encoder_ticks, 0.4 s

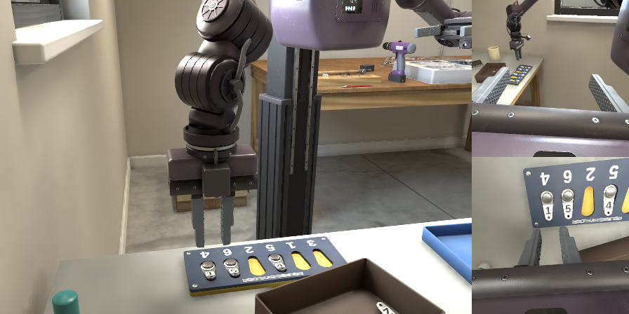R joints -60 123 9 67 -42 34 125, 450 -607 84, 0 0 -100, 36 93 0, 24. L joints -2 61 -3 133 -48 42 -133, 319 60 325, -13 -99 -7, -99 13 -8, 110. Torso joints 755. Base. Camera 896 -861 378, -79 52 -33, 55 84 0
1369,3443,2149,2809,1573,2433,3465,24,2025,2747,2009,3560,1507,2530,536,110,755,0,0,2048

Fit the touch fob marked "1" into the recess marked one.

1306,3450,2174,2779,1607,2437,3480,24,2026,2747,2008,3559,1507,2530,536,110,755,0,0,2048
